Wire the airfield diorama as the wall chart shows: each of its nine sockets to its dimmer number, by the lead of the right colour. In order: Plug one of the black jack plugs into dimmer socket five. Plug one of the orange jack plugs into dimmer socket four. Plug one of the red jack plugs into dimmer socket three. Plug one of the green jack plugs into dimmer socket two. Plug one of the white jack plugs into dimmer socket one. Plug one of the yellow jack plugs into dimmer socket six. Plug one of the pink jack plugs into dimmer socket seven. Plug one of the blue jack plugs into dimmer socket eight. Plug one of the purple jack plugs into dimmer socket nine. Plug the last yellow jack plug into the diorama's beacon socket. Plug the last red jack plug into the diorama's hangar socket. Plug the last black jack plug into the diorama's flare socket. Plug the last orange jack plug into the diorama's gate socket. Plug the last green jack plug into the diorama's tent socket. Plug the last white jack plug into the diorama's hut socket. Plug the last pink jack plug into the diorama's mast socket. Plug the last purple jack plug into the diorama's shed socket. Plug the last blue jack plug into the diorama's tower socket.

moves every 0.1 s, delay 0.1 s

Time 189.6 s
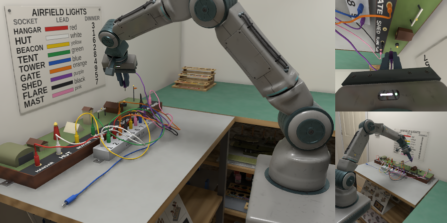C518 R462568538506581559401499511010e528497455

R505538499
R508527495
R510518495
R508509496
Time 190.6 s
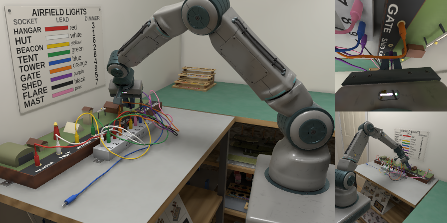C518 R466586537505578562400500509010e524500451

R499505500
R500506500
R500506499
R500505499
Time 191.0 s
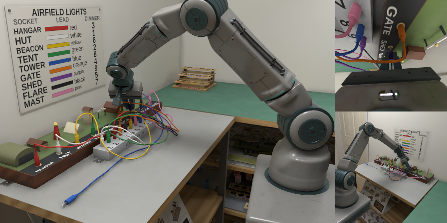C518 R466588537506579562400500510010e523501452

R500506500
R500507500
R500508500
R500508500
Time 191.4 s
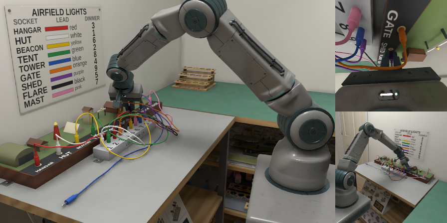C518 R466590537506578562400500510010e522502451

R500509500
R500511500
R500513501
R500512501
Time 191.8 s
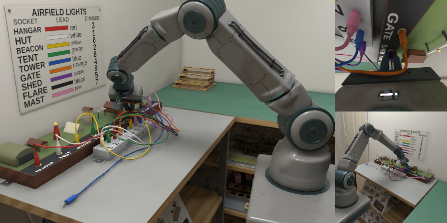C518 R466592537506578563400500510010e521503451

R500501500499500500500
hold
hold
hold
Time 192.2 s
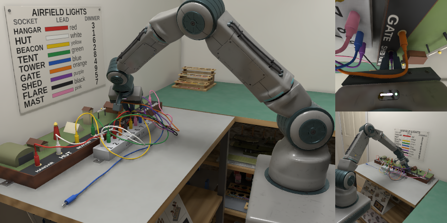C518 R466592537506578562400500510010e521503451

hold
hold
R500501500499500500510
hold
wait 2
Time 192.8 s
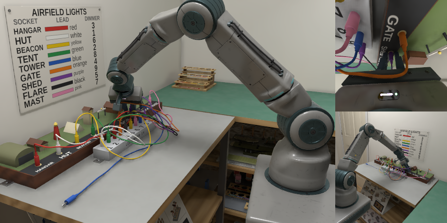C518 R466592537506578562400500510020e521503452

R500495498
R499482493
R498469485499500500500
R497461476493501501500
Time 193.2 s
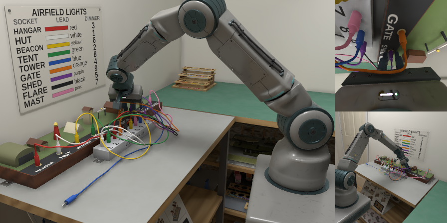C518 R466589536506579562400500510020e522501451

R496461467487503502500
R495465460483504502500
R494472453481505502500
R493479447480505503500
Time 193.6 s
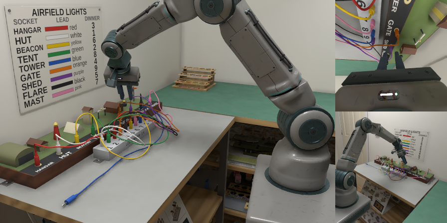C518 R465574523506587549401499513020e532493451

R493485444480505503500
R492490443479504503500
R492493442479504504500
R492497442479505505500
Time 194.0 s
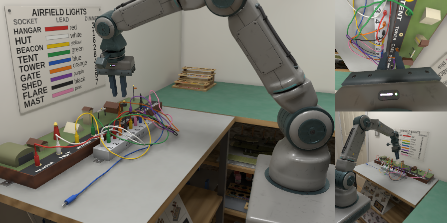C518 R461567500504597522402499519020e537490451

R492500440480505505500
R492502440480505505500
R492501440479505505500
R492501441479505506500
